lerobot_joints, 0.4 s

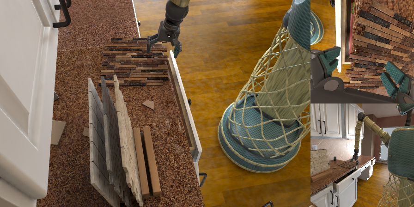R joints 135 13 -25 127 -31 7 -36, 540 -499 56, 16 -17 -97, 66 -72 23, 112. Torso joints 785. Camera 1184 55 870, -42 -39 -82, -68 74 0
{"j1.pos": 134.6, "j2.pos": 13.1, "j3.pos": -24.5, "j4.pos": 127.0, "j5.pos": -31.4, "j6.pos": 6.8, "j7.pos": -36.2, "grip.pos": 100, "t1.pos": 784.9}

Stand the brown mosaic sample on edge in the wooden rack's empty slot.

{"j1.pos": 134.2, "j2.pos": 12.8, "j3.pos": -24.7, "j4.pos": 127.2, "j5.pos": -31.4, "j6.pos": 7.3, "j7.pos": -36.3, "grip.pos": 100, "t1.pos": 784.9}
